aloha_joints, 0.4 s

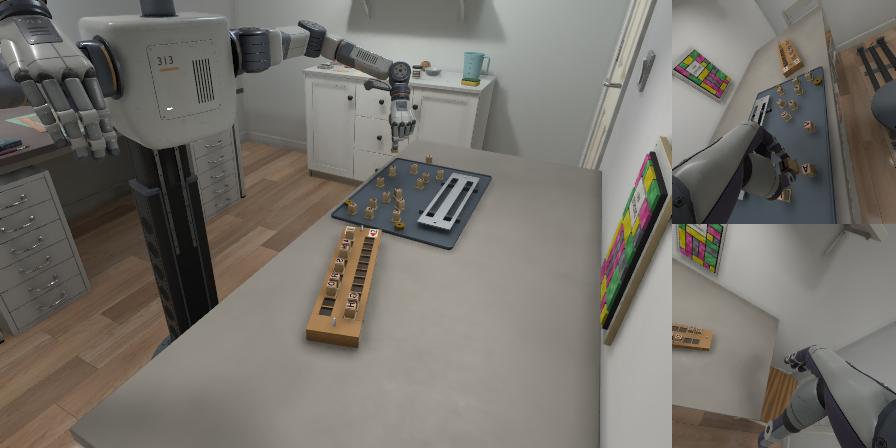R joints 99 74 -63 119 -97 93 -137, 469 -328 1262, 0 0 -100, 100 0 0, 96, tips 15 -12 123, 21 106 124, 4 106 125, -13 107 122, -28 104 102. L joints 90 113 -108 89 129 -63 -84, 288 604 970, 0 1 -100, -71 71 1, 5, tips 15 -33 124, 17 -60 125, 7 -45 63, -10 -43 56, -22 -42 51. Torso joints 770. Base. Camera 1046 -487 1434, -59 63 -50, 73 69 1
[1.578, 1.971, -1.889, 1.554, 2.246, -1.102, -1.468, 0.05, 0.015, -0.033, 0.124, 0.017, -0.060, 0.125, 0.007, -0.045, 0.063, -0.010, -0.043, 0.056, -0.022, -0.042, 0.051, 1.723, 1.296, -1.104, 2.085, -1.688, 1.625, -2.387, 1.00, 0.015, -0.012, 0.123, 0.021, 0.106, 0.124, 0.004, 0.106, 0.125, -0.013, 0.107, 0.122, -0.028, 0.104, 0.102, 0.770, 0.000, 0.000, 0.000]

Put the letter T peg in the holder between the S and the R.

[1.397, 1.958, -1.796, 1.965, 1.968, -0.668, -0.815, 0.00, 0.018, -0.050, 0.119, 0.019, -0.045, 0.120, 0.007, -0.045, 0.062, -0.011, -0.043, 0.056, -0.022, -0.042, 0.050, 1.723, 1.295, -1.104, 2.084, -1.689, 1.625, -2.387, 1.00, 0.015, -0.012, 0.123, 0.021, 0.106, 0.124, 0.004, 0.106, 0.125, -0.013, 0.107, 0.122, -0.028, 0.104, 0.102, 0.770, 0.000, 0.000, 0.000]
